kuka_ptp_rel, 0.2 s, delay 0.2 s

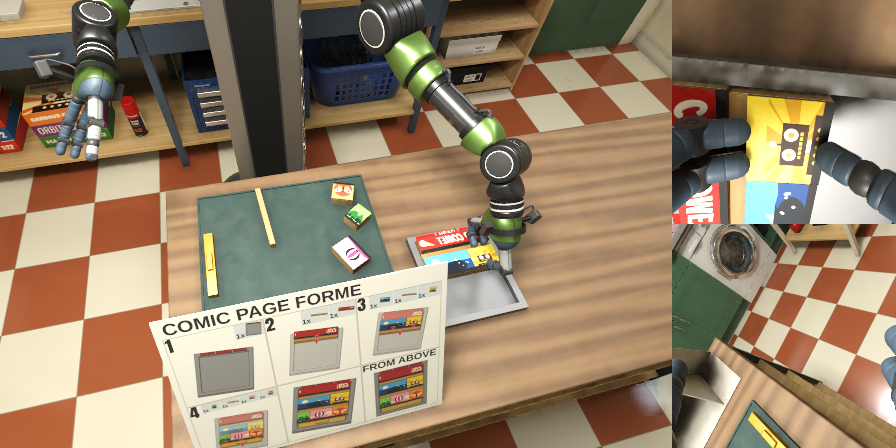R joints 0 -33 125 65 -20 73, 472 -211 257, 81 -18 -56, -51 -69 -51, 126, tips 0 -75 146, 12 74 147, -12 74 147. L joints 41 18 59 24 -42 141, 514 559 26, 1 1 -100, 96 27 1, 38, tips 0 27 129, 12 -28 131, -12 -28 131. Torso joints 800. Base. Camera 966 219 794, -56 2 -83, -2 100 4

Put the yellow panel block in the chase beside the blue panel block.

L: PTP_REL {A1 0.01, A2 -0.09, A3 0.34, A4 -0.10, A5 -0.23, A6 0.14}
L: GRIP(36.7)
L: SET_thumb({thumb_x 0.0, thumb_y 8.6, thumb_z 3.2})
L: SET_index({index_x 0.0, index_y -7.2, index_z 2.5})
L: SET_middle({middle_x 0.0, middle_y -7.2, middle_z 2.5})
